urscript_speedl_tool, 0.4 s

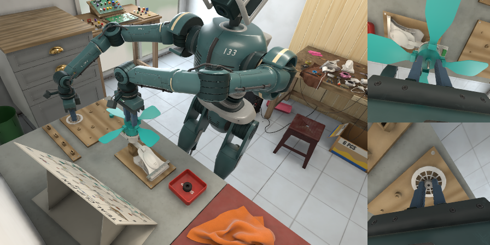R -473 789 879, 0 100 -1, -37 1 93, 17. L -157 621 689, 0 100 0, -74 0 67, 28. Base. Camera 1615, 5 67 74, 100 -7 0

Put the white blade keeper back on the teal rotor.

speedl(in_tool([-0.014, -0.022, -0.143, 0.00, 0.00, -0.12]), a=5) # right
rq_move(255) # right
speedl(in_tool([-0.013, -0.093, -0.179, 0.00, 0.00, 0.00]), a=5) # left
rq_move(190) # left
set_base([0.000, 0.000, 0.000])
